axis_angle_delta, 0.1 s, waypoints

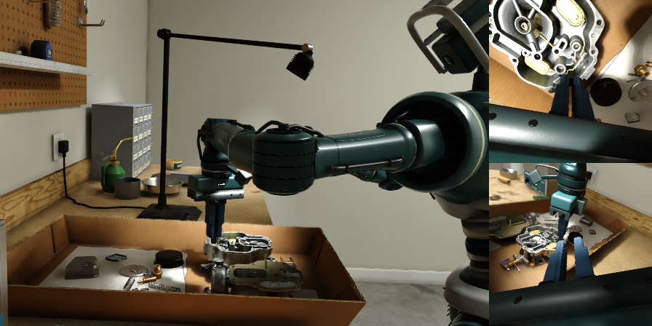R 409 217 178, 6 98 -21, 91 4 42, 12. L 406 396 79, 0 0 -100, 32 95 0, 6. Camera -231 1007 368, 67 -73 -16, -73 -68 6

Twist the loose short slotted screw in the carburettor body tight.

right position: 0.0 0.0 0.0; rotation: -0.08 0.99 -0.10 0.3; gripper: 1.3
left position: 0.0 0.0 0.1; rotation: 0.00 0.00 -1.00 15.5; gripper: 0.6
